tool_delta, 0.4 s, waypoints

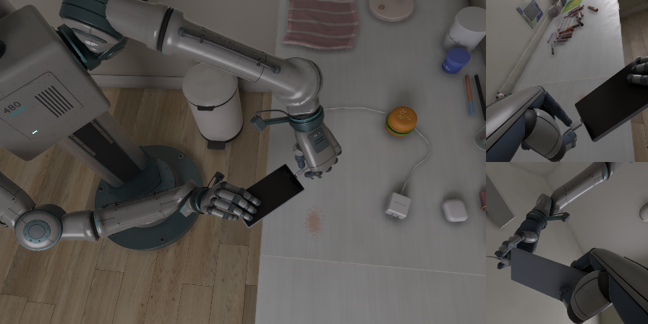R -31 669 195, 89 -8 -45, -4 -99 9, 2, tips 18 45 115, 23 63 122, 4 61 120, -12 59 120, -17 31 85. L 81 658 276, -12 99 10, -57 -15 81, 0, tips 13 -36 121, 16 -61 122, 7 -35 81, -8 -28 69, -17 -31 60. Camera 766, -7 91 41, 100 8 0

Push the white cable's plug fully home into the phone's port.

R500501500500500500498t503526480i498484494m501488494r501494498l500500501 L499501501506501487501t503493499i500502500m500502498r500499501l500500503
